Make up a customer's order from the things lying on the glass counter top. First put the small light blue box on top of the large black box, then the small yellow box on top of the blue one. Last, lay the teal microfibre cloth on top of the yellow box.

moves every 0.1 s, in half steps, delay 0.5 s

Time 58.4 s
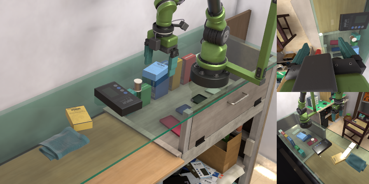C533 R527697589500600500429500570094e571635653

hold
R500504511
R502510530500498500500
R502516555
R501524576500496500500
R502530589
R505532595500496500500
R505530598500496500500
R502530598501496499500
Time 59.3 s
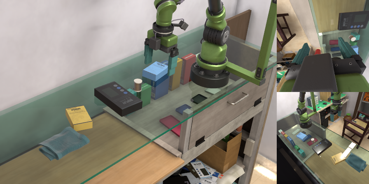C533 R528699596500600500428500569094e573633658

R504532596501496499500
R504532596501494501500
R504530596
R502530598501496499500
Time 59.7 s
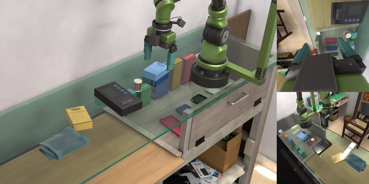C533 R528706616500600499426500567094e580628671

R502532598501496499500
R504532596500496500500
R504532596500496500500
R504530596503496500500
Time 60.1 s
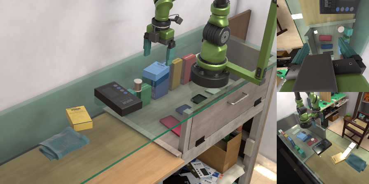C533 R529713638499600499423500564094e588627681

R502530598503496500500
R502532598501494501500
R502538589
R502546578501496499500
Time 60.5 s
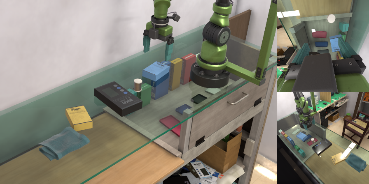C533 R530721660500600499421501562094e593627686

R502548555
R500542525
R500528508
hold
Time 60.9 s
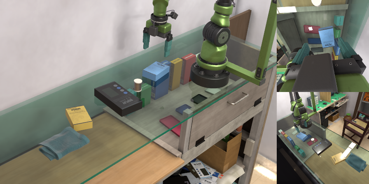C533 R530728681499600499419500559094e594627688

hold
hold
hold
R503514497
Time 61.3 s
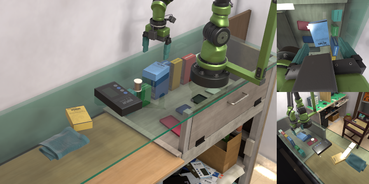C533 R530737688501600500418501558094e587627685

R506530494
R510544493
R508552491
R506550494
R503544497
